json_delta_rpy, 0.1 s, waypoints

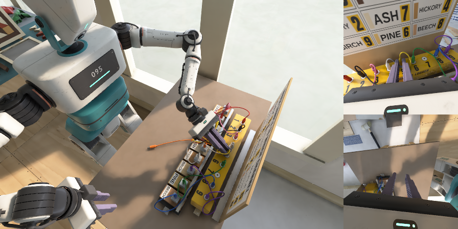R 400 -297 171, 7 25 -96, -97 26 0, 33. L 650 99 102, 85 -16 -50, -18 -98 0, 11. Base. Camera 655 -271 788, -35 49 -80, 84 53 -4

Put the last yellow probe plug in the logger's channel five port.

{"right": {"position": {"x": 0.7, "y": 0.7, "z": 0.0}, "rotation": {"roll": 0.0, "pitch": 0.2, "yaw": 0.4}}, "left": {"position": {"x": 2.1, "y": -0.2, "z": -18.9}, "rotation": {"roll": 0.5, "pitch": 4.2, "yaw": 0.0}, "grip": 0.00}}
